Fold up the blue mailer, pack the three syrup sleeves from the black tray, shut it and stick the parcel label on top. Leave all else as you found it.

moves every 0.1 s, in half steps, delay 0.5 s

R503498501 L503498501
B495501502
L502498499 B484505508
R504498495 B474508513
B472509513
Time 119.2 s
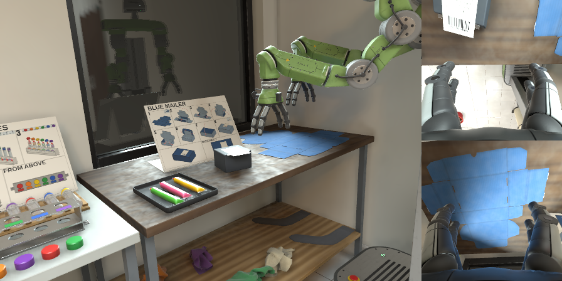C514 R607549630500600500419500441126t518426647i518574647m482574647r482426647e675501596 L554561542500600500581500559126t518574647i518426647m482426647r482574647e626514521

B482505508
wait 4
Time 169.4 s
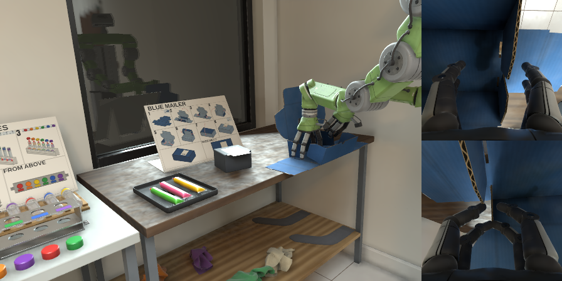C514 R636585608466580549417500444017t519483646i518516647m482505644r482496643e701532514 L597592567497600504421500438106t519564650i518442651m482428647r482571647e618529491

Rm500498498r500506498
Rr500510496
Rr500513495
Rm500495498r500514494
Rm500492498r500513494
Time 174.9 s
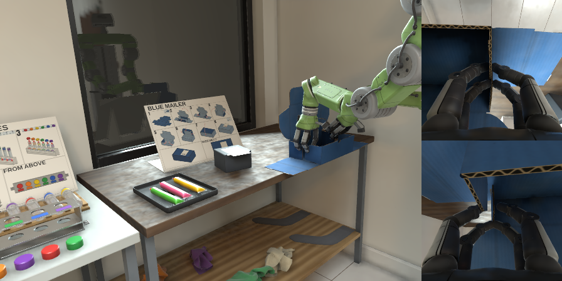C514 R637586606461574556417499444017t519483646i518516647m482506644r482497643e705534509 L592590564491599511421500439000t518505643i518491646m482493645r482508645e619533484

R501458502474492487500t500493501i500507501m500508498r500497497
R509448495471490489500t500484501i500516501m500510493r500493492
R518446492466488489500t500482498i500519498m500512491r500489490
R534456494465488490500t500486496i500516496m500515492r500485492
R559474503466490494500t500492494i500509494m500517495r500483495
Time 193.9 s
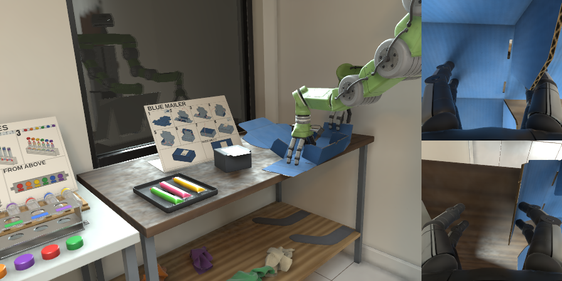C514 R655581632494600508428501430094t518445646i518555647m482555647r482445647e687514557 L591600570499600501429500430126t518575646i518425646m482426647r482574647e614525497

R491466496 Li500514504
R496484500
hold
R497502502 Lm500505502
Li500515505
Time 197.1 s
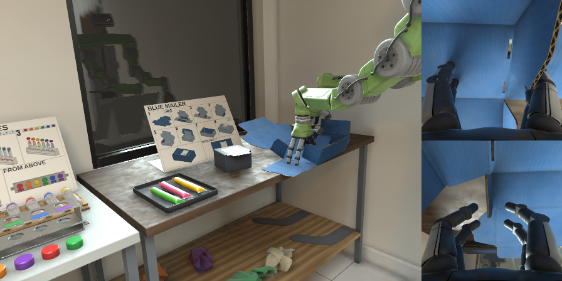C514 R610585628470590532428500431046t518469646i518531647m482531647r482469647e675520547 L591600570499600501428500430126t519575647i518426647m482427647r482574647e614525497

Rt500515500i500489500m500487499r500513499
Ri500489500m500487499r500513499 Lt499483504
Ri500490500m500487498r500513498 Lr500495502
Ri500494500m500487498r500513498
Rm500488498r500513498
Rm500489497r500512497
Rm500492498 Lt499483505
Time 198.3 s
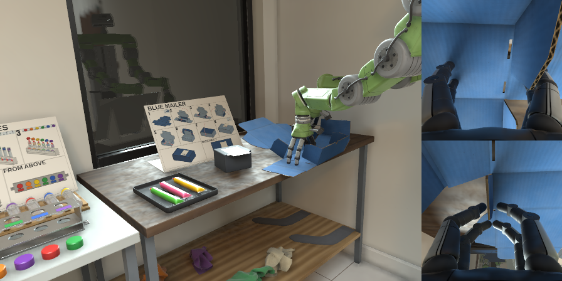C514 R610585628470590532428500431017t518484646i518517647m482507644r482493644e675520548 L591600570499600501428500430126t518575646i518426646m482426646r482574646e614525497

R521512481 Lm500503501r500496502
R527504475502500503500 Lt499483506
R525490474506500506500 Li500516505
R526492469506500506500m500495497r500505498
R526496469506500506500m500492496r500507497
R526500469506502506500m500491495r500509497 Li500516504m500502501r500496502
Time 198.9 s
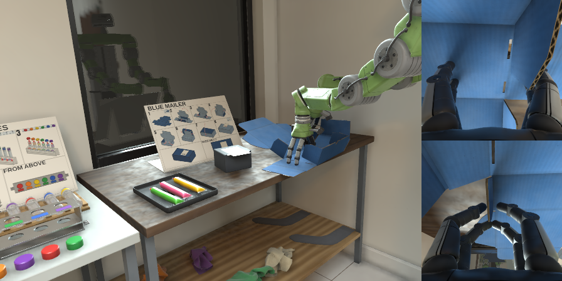C514 R611586626470590532428500431017t518484646i518516647m482506645r482494644e676520547 L591600570500600501428500430126t518575646i518426647m482426647r482574646e614525497

R525504467506506506500m500495498r500506498
R525510467506506506500m500497499r500504499
R525516467506506506500m500498499r500503499
R524520470506506506500 Lt500483505
R522522474505506504500m500496498r500504497
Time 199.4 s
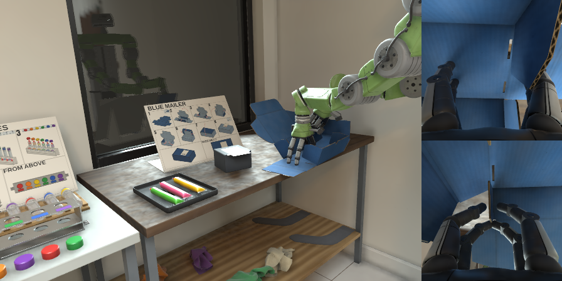C514 R618583619465586537428500431017t518484646i518516647m482505644r482495644e685527536 L592600570500600501429500430126t518575647i518426647m482426647r482574647e614525497

R513518483m500493497r500506496 Lm500502501
R507514492m500491497r500508495 Lt500484504m500502500
R501510497500500500500m500492497r500505497
Rm500496499r500504499
Rm500497499r500503499 Lr500496501
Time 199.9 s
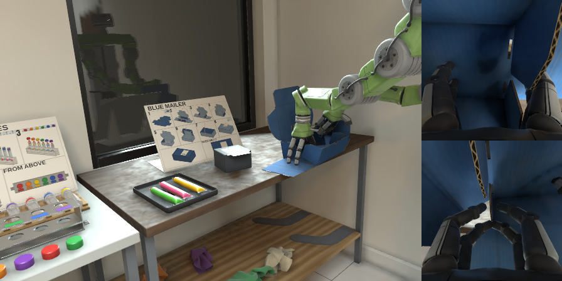C514 R625585611462581544424500435017t518484646i518516647m482505644r482495644e694533524 L592600570499600501429500430126t518575647i518426646m482426647r482574647e614525497

Rm500498499 Li500516505
Rr500504499
L505540485
Rm500496498r500506498 L505520485
Rr500509497 L505498485t500484505
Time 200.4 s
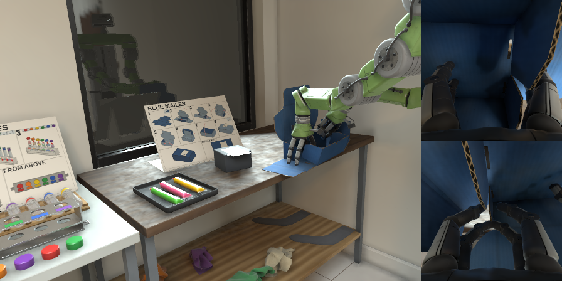C514 R627586609462580545423500436017t518484646i518516647m482504644r482494644e697534520 L591600570499600501428500430126t518575646i518426646m482426646r482574647e614525497

Rm500493497r500511496 L504476484503500501500
Rm500491496r500512495 L501460481506500503500t500492502m500500501r500499500
Rm500488495r500513495 L497450474509500508500t500506499i500496499m500499500r500503499
Rm500490496r500511495 L494454466510500510500t500513497i500488497
R501510497m500492497r500506497 L494460462510500510500t500512496i500486496
Rm500495498r500503498 L492466466509500508500t500508497m500499500
Rm500494498r500502499 L494478478506500506500
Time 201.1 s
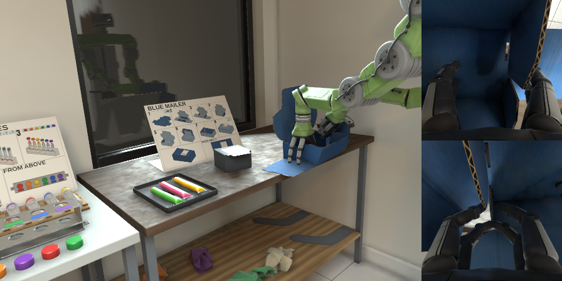C514 R626586610462580546423500436017t518484646i518516647m482506644r482496644e697534520 L592598568500600500428500430107t518561651i518438650m482428647r482571648e615527494

Rm500495498r500502499 L497490488502500503500i500498499
Rm500493497r500503498 L500496496
Rm500490496r500505498
Rm500489495r500507497
Rm500487495r500510496
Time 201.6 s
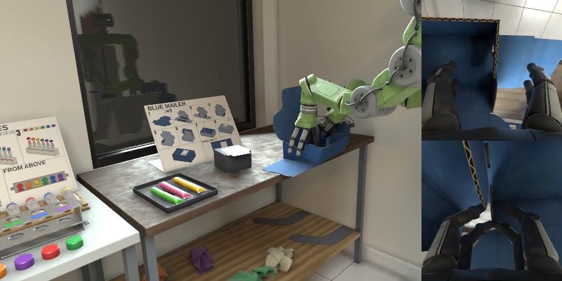C514 R627586609462580545423500436017t518484646i518516647m482506644r482496644e697534520 L590587560492599510428501430126t518572647i518428648m482427647r482573647e619533481

Rm500494498r500509497
Rm500497499r500511496 Lt500496499i500501499m500499498r500499499
Rm500498499r500508498 Lt500495501i500508502m500505501r500492502
Rm500497498r500507497 Lt500475506i500520505m500520505r500480505
Rm500494497r500505498 Lt500469507i500520505r500480505
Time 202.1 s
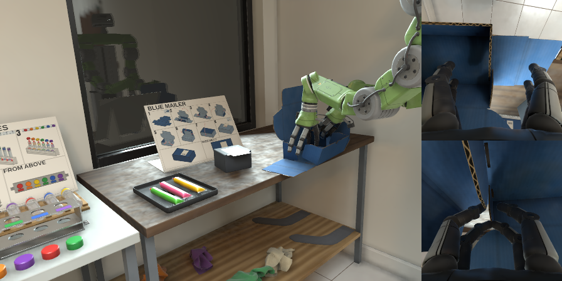C514 R626586610462580545423500436017t518484646i518516647m482504644r482494644e697534520 L590585559490599510428500430126t518574647i518426647m482426647r482573647e619533480

Rm500491496r500506497 Lt500469505i500520504m500520504r500480504
Rm500488495r500506496 Lt500469501i500520502m500520503r500481502
Rm500486494r500507496 Lt500470498i500520501m500517501r500485501
Rm500491497r500506497 Lt500476496i500520500m500513500r500488500
Rm500493498 Lt500483494i500520498m500508499r500492499
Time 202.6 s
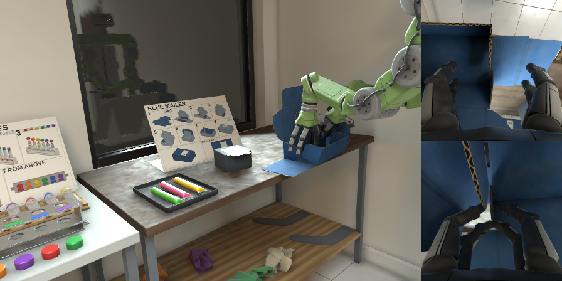C514 R626586610462580546423500436017t518484646i518516647m482506644r482496644e697534520 L590585559490599510428500430117t518566649i518433648m482431648r482566649e619533480

Rm500497499r500507498 Lt500488493i500519497m500506498r500494498
Lt500491494i500519496m500506498r500495498
Rm500496498 Li500518495m500506498r500495498
Rm500494497r500509497 Li500514495m500506498r500495498
Rm500491496r500510497 Li500512494m500506497r500495497
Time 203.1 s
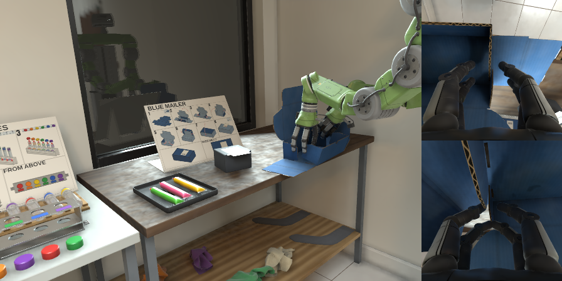C514 R626586610462580546423500436017t518484646i518516647m482504643r482495643e697534520 L590585559490599510428500430036t518516652i518464653m482460653r482539653e619533480

Rm500489495r500512496 Lt500497498i500514493m500505497r500495497
Rm500493497r500511496 L498502504t501495497i500517492m500504498r500496498
R502510496500500500500m500494498r500507497 L492508509t501493496i500517492
R502512496503500501500m500496498r500505497 L487514514501502502500t501491496
R504512495503500501500m500495498r500502498 L489516513t500490496i500517492
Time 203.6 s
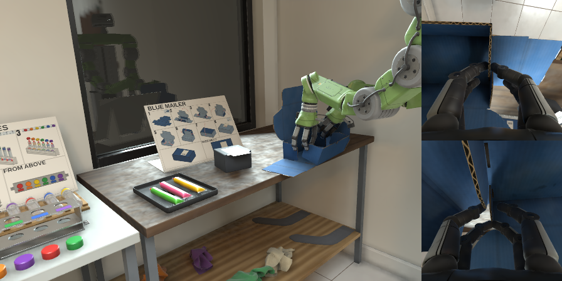C514 R626586610462580546423500436017t518484646i518516647m482505644r482496644e697534520 L590585559490599510428500430000t518504645i518488648m482469650r482530650e619533480

R503512494501500502500m500492497r500503497 L490516510t500488496
R504512495502500503500m500489496 L491516508
Rm500487495r500505497 L492514507
Rm500487495r500508497
Rm500490496r500512496
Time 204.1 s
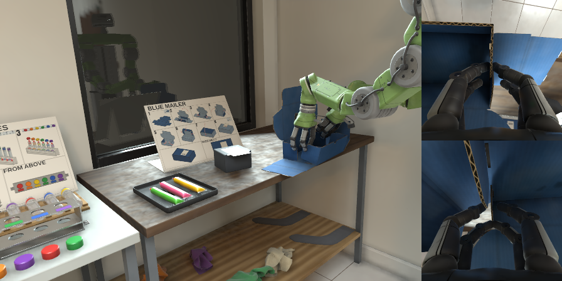C514 R627586609461579547423500436017t518484646i518516647m482506644r482497644e698535519 L588587561490599510428500431000t519505645i518491646m482475647r482525647e619533482

Rm500496498r500507498
Rm500498498r500508498
Rm500498499r500506498
Rm500497498r500507498
Rr500508497
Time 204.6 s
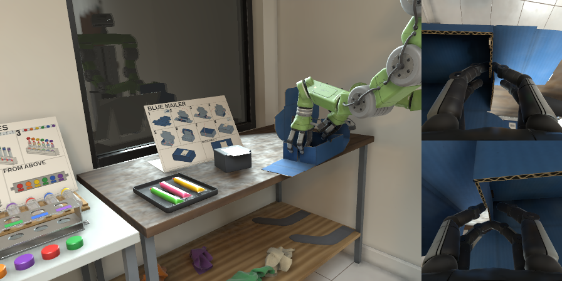C514 R627586609459577548423499436017t518484646i518516647m482503644r482494644e699536517 L586590563490599511428500431000t519504646i518491647m482475647r482525647e617532484

Rm500493497r500510496
Rm500492497r500510495
Rm500489496r500511495
Rm500493498r500505498 Lt499497496i500510494m500511500r500489500
Rm500490496r500503498 Lt499495494i500513493m500513498r500487498
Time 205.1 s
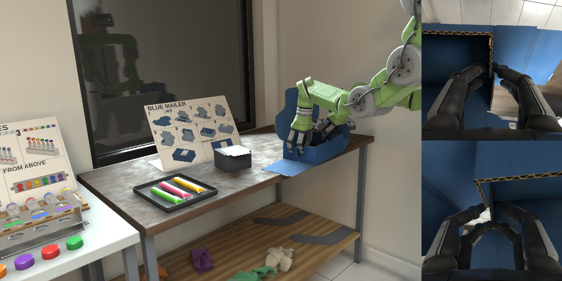C514 R627586609459577548423499436017t518484646i518516647m482505644r482496644e699536517 L586590563490599511428500431000t519504646i518491647m482475647r482525647e617532484

Rm500494498r500502499 Lt499494493i500516492m500513498r500487498
Rm500492497 Lt499491494i500517491m500514496r500486496
Rr500506498 Lt499488495m500511497r500489497
Rm500491496r500508497 Lt499487496
Rm500491495r500510496 Li500516491m500509498r500491497
Rm500495498r500509497
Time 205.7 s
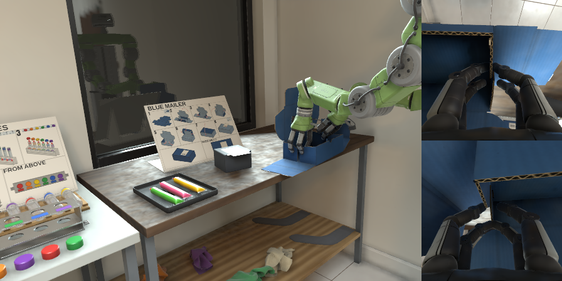C514 R627586609459577548423499436017t518484646i518516647m482505644r482495644e699536517 L586590563490599511428500431000t518506644i518492645m482484646r482515646e617532484

Rm500497498r500510496
Rm500497499r500506498 Li500509497m500506497r500493497
Rm500495498r500506498 Li500514494m500510494r500489495
Rm500494498r500504498 Li500516493m500512493r500484492
Rm500490496r500505497 Li500517492m500515492r500483491
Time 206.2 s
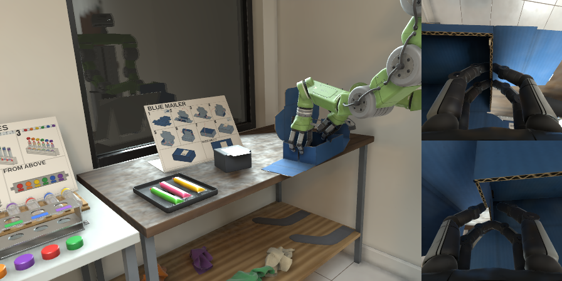C514 R627586609459577548423499436017t518484646i518516647m482504644r482495644e699536517 L586590563490599511428500431000t517505644i518491645m482493645r482508645e618532483

R501500497m500496499r500502499 L502504499m500516491
R502488496495498496500m500502500r500499500 L502508499
R504470495488494491500t500489501i500511501m500517503r500494496e488490519 L501512497i500517492
R506452494478492485500t500481501i500519501m500527503r500489492e479480535 L501514497
R510446494471490482500t500480500i500521500m500529502r500485490 L501516497i500517492
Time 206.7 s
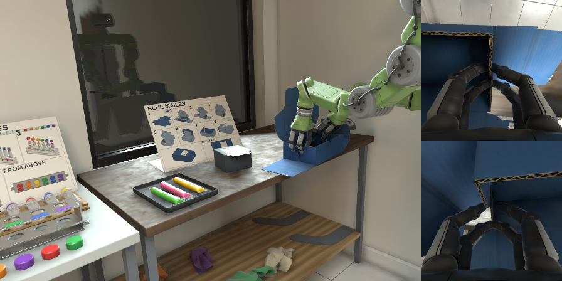C514 R627586609459577548423499436017t518484646i518516647m482506644r482496644e699536517 L586590563490599511428500431000t517504644i518490646m482493645r482507645e618532484

R517444502468488481500t500486498i500515498m500522499r500483493
R528448516467490482500t500493496i500508496m500512496r500483495
R541450536464492486500t500498494i500503494m500505494r500483500
R553458552464494489500r500483508
R560466560465494490500t500500497i500501497
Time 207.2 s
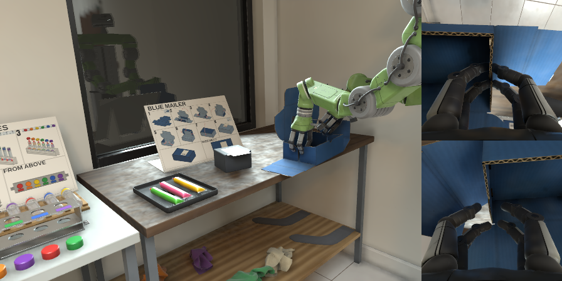C514 R629580607463585538426498433041t518471647i518528648m482523647r482489638e697534520 L586590563490599511428500431000t517504644i518491645m482493644r482507644e618533483

R564480563466496494500t500499499
R565500564469496499500
R557522559472496504500
R548540551474498508500
R533550537482498508500
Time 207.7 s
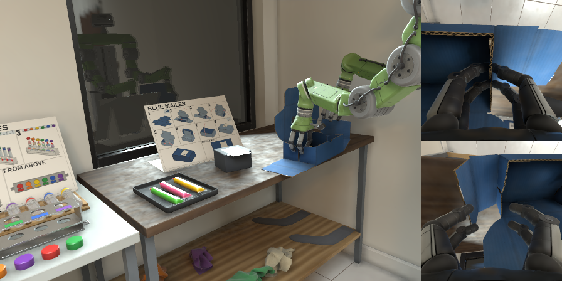C514 R639568614473596508430486430061t518462641i518538642m482539642r482464637e690521539 L586591563490599511428500431000t517504644i518491645m482493644r482507644e618532484

R517556518489500509500
R505550504495500507500
R500532500499500505500
R498512501
hold
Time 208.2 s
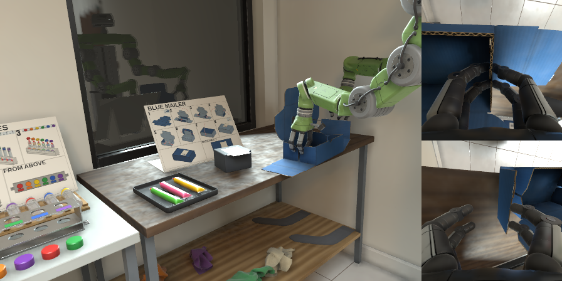C514 R654573629470594481433465434062t518461641i518539641m482539641r482460641e692507564 L586591563490599511428500431000t517504644i518491645m482493644r482507644e618533483

hold
hold
hold
hold
R498498497
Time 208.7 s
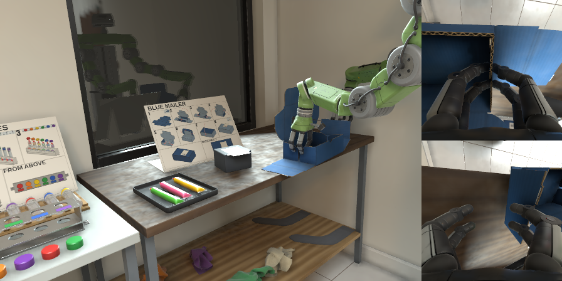C514 R655581630466591477436459435062t518461641i518539641m482539641r482460641e693506572 L586591563490599511428500431000t517504644i518491645m482493644r482507644e618533483

R498496497
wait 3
R481506479493498511500
R463512459486498524500
R453514451483496531500
R449512451484496532500e501520497
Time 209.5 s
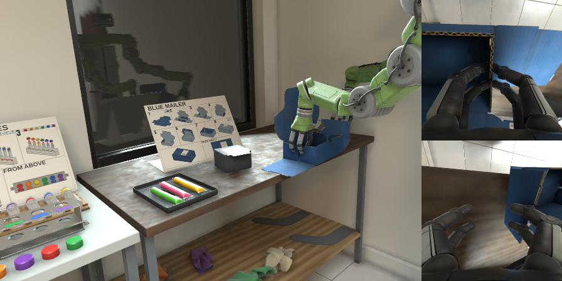C514 R655581630466591477436460435062t518461641i518539641m482539641r482460641e693506571 L586591563490599511428500431000t517504644i518491645m482493644r482507644e618533483

R447508452483496531500e497522499 Le500504500
R447508452482496529500i500501500e493516504 Le500500500
R450504457484496521500
R456502459487498514500
R463496464492498507500
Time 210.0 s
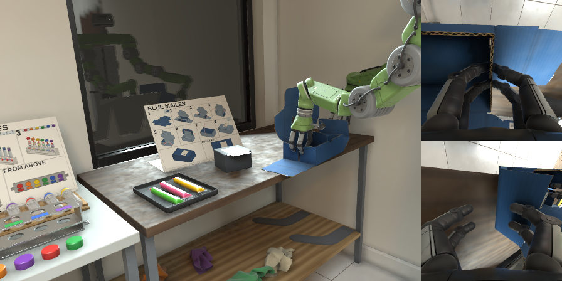C514 R647583622452582468445444438062t518461641i518539641m482539641r482460641e693508570 L586591563490599511428500431000t517504644i518491645m482493644r482507644e618533483

R468496465496500500500
R472492472499500494500
R476494474500500493500
R484496477502502492500r500501500
R491498475505502488500
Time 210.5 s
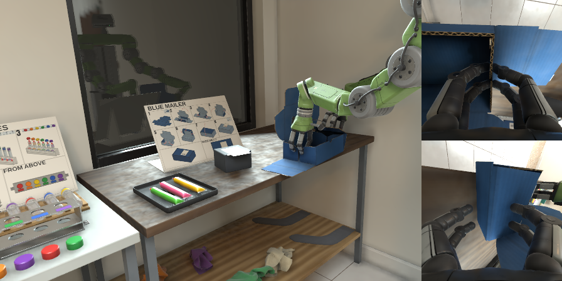C514 R634584611439566456459427446063t518461641i518539641m482539641r482460641e691511570 L586591563490599511428500431000t517504644i518491645m482493644r482507644e618532483

R493500479509502483500
R490502487511502482500r500502500
R492502493
R495500496502500496500
Rt500502500r500503500
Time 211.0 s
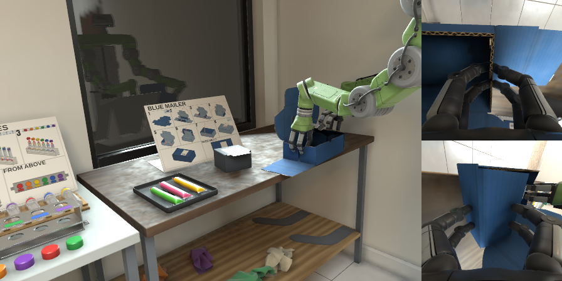C514 R629583604443570457455429446064t518460641i518540641m482539641r482459641e689514563 L586591563490599511428500431000t517504644i518491645m482493644r482507644e618532483

hold
R496502498501500497500i500497496m500498496r500502500
R495510496508502486500t500501500i500495493m500495493r500501500
R493520492517504477500i500495493
R491530492523506471500i500495493m500496493
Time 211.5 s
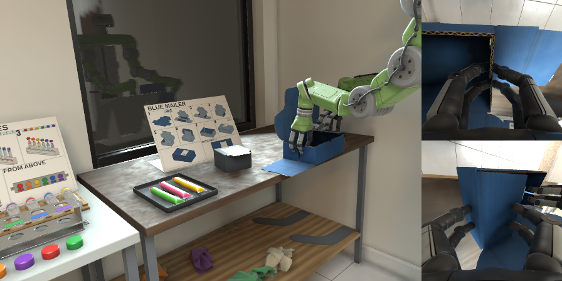C514 R628583602449577462448437442064t518459641i518540641m482539641r482459641e688516557 L586591563490599511428500431000t517504644i518491645m482493644r482507644e618532483

R491534496525504472500i500499500m500496495
R493536500525502472500m500495497
R496540500525502472500m500495499
R498538501525504474500m500495500
R499536503524504477500t500507496i500492498m500494498r500508499
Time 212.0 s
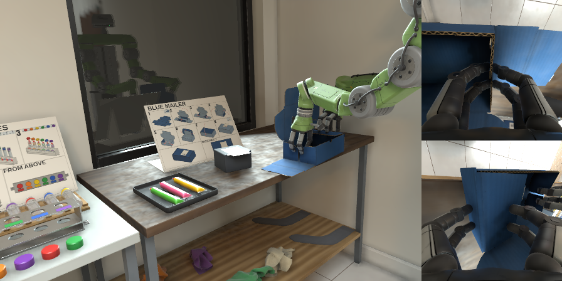C514 R627586602458585469440448439059t518460641i518536634m482534635r482460641e686517554 L586591563490599511428500431000t517504644i518491645m482493644r482507644e618532483

R501532502520502479500r500509499
R502526503519502480500t500507496i500493497r500508498
R502520503514502485500t500503498i500497498m500497500r500504498
R501514502512500489500t500502497i500497496m500496500r500503496
R501506502509500492500t500502496m500496500r500502496
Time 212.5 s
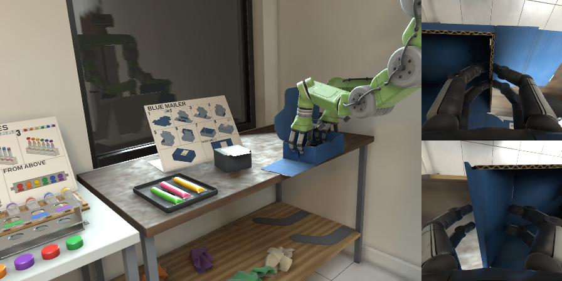C514 R627596602480597490429478433058t518461641i518535635m482529631r482460641e682522546 L586591563490599511428500431000t517504644i518491645m482493644r482507644e618532484

R502504499506500494500t500502496i500498498m500496500r500502496
R503502501t500502497i500498500m500496500r500501497
Rt500502498i500498500r500501497
R505500504t500504497i500496499m500494499r500503494
R505500504i500496499m500494499r500503495
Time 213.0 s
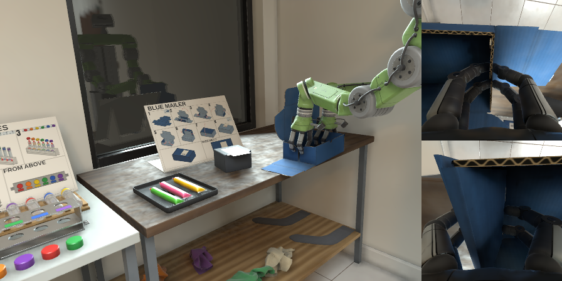C514 R628601603493600504427498432041t518469635i518526630m482524629r482471637e679524542 L586591563490599511428500431000t517504644i518491645m482493644r482507644e618532484

R505500504t500504499i500495500m500492499r500504497
R505500504t500504500i500495500m500492498r500503499
R506500506t500504500i500495499m500492498r500504499
R505498504t500505499i500494499m500491497r500505499
R502498503t500505499i500494499m500491497r500506499
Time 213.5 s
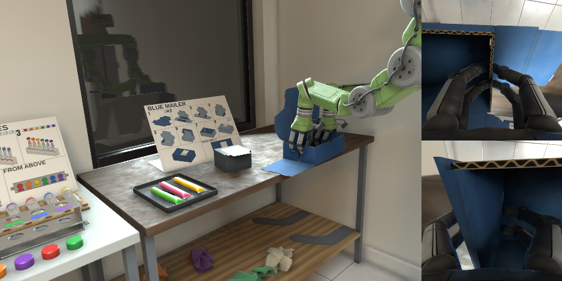C514 R628602604495600505427500432034t518473630i518523629m482522630r482474631e679524541 L586591563490599511428500431000t517504644i518491645m482493644r482507644e618532484

Rt500505499i500493499m500491497r500507499
Rt500505499i500493498m500490496r500507498
Rt500506499i500493498m500489496r500507498
Rt500506498i500492497m500488495r500508497
Rt500506498r500508497
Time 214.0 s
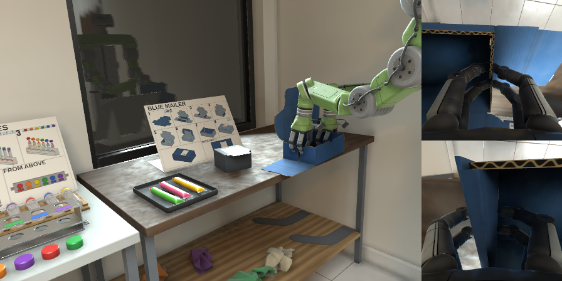C514 R630602605495600505427500432020t518480629i518516628m482515629r482480628e679524542 L586591563490599511428500431000t517504644i518491645m482493644r482507644e618532484

Ri500494497m500489494r500508497
Rt500508498i500493497m500489494r500510496
Ri500492497m500488494r500511496
Rt500508497i500491496m500487493r500512495
Rt500509496i500490495m500486492r500513494
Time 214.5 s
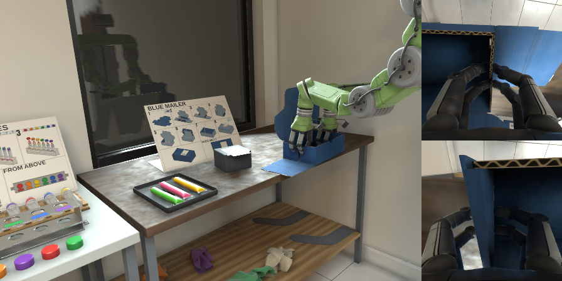C514 R630602605495600505427500432008t518485628i518509627m482508629r482485627e679524542 L586591564490599511428500431000t517504644i518491645m482493644r482507644e618532484

Rt500509495i500490494m500485491r500513493
Rt500510494i500489493m500485489r500514492
hold
Ri500488492m500483488r500516491
Rt500511493i500487491r500516490
Rt500512493i500486491m500482487r500517490
Rt500507496i500492495m500489493r500510494
Rt500501500i500499500m500499500r500501500
Rt500499500i500501500m500501500r500499500
Rt500498500i500502500m500502500r500498500
Rt500498500i500502500m500502500r500498500
Rt500498500i500503500m500502500r500498500
Rt500493500i500510501m500511500r500493500
Rt500493500i500511501m500512500r500491501
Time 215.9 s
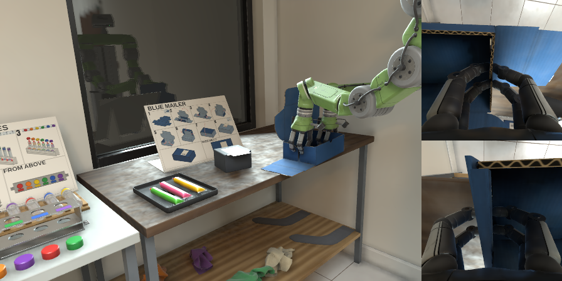C514 R630602605495600505427500432005t518486629i518507628m482507630r482486629e679524542 L586591564490599511428500431000t517504644i518491645m482493644r482507644e618532484

Rt500495501i500510502m500512500r500493501
Rt500500501i500507502m500506501r500499502
R502498499t500502501i500505502m500501501r500503501
R503494501m500499500
R504474502498500501500i500501500
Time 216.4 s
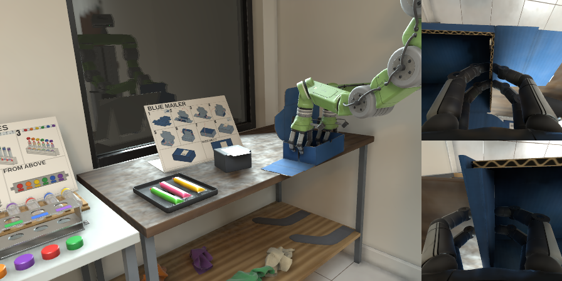C514 R630602605495600505427500432018t518480630i518514629m482514630r482480629e679524542 L586591563490599511428500431000t517504644i518491645m482493644r482507644e618532484

R501436502495500503500i500498500e505488501
R497410499492500507500m500498500
R494406494490500510500i500497500
R488424486485498513500i500498499m500499500
R475456477477498520500
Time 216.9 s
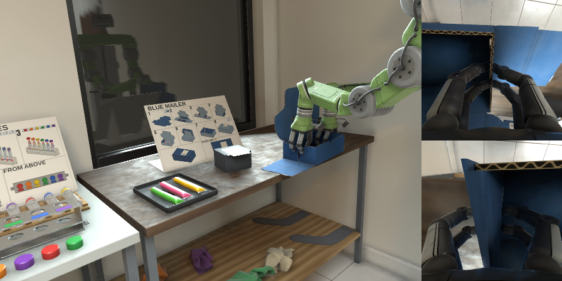C514 R630601605495600505427500432029t518479631i518524631m482522631r482479631e679524542 L586591563490599511428500431000t517504644i518491645m482493644r482507644e618532484

R472486475475498521500
R476508479480498518500
R487520485488498511500
R497526490
R504532491
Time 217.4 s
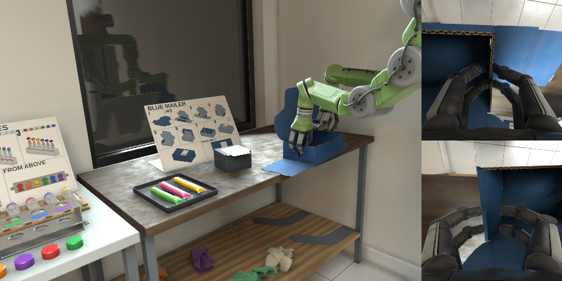C514 R628581603486599496428487432026t518479631i518521631m482521631r482479631e681519542 L586591564490599511428500431000t517504644i518491645m482493644r482507644e618532484

R506546487
R509556483t500497503
R511566480t500495505
R512574477t500493508r500498501
R511572475t500491510r500496503
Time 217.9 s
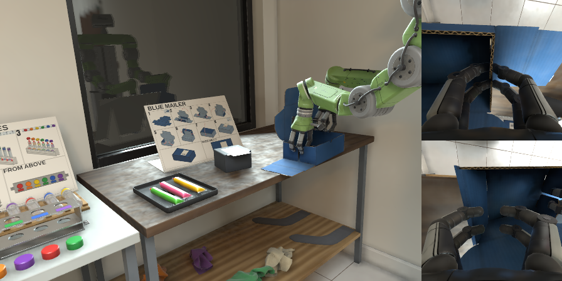C514 R624582600475596485431472433024t518481629i518521630m482521631r482479631e682518545 L586591564490599511428500431000t517504644i518491645m482493644r482507644e618532484

R508560477t500488512
R498504504498500501500t500487513r500495504 L498504504
Rt500486514r500494505
Rt501486511r500497503
Rr500501500
